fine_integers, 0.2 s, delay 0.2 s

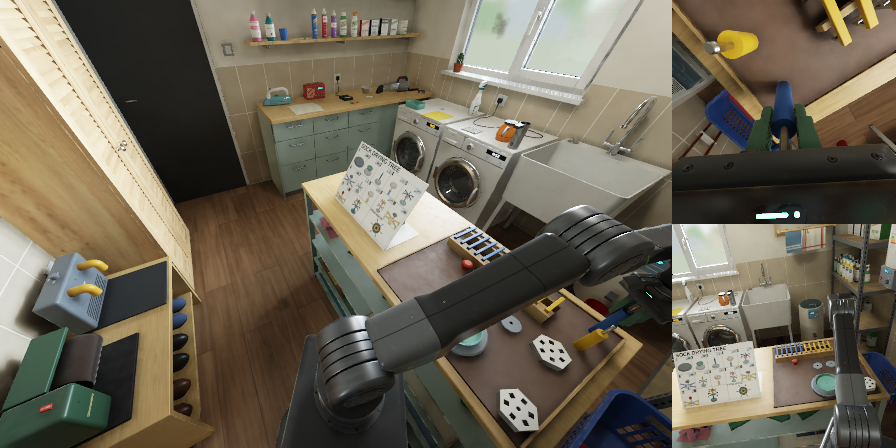R 304 -706 110, 0 0 -100, 100 10 0, 23. Base. Camera -87 7 712, 73 10 -68, 13 -99 0
30350,-70566,11003,21128,23250,97,2331,0,0,0

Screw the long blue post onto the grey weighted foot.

30326,-70187,13686,21127,23244,89,1396,7,-1,4
